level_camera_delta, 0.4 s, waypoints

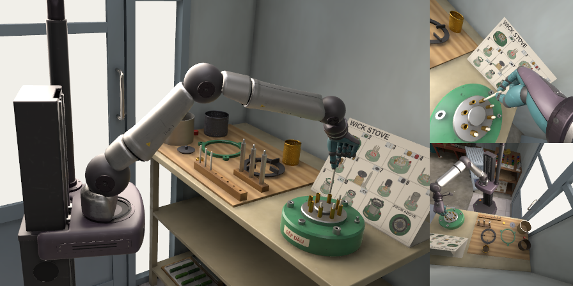R 399 554 1279, 3 100 5, 65 -6 76, 0, tips 15 40 124, 16 56 125, 7 44 63, -10 42 56, -22 41 51. Base. Camera 776, 2 37 93, 100 -6 0

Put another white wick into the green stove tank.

R500536498t502512496i502488495m500500500r500500500l500500500
